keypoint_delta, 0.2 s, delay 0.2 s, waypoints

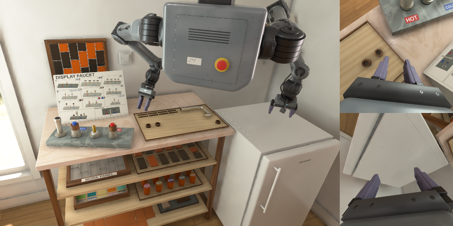R 625 578 1106, 15 88 44, -94 0 33, 94. L -142 663 1262, -26 86 -43, -86 0 52, 42. Base. Camera 766, 2 48 88, 100 -4 0

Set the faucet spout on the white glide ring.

R501500500 L501500500 B524490315
